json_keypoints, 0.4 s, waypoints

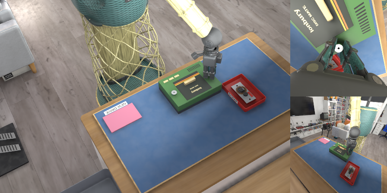R 761 96 100, -1 1 -100, -66 75 2, 21. Camera 1656 -651 1429, -56 25 -79, 51 85 -9
{"arm": {"points": [761.5, 94.9, 219.8, 774.0, 81.1, 99.5, 747.1, 111.8, 100.1]}}

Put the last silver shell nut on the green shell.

{"arm": {"points": [761.2, 94.4, 219.6, 772.2, 80.1, 99.6, 749.9, 107.1, 99.5]}}
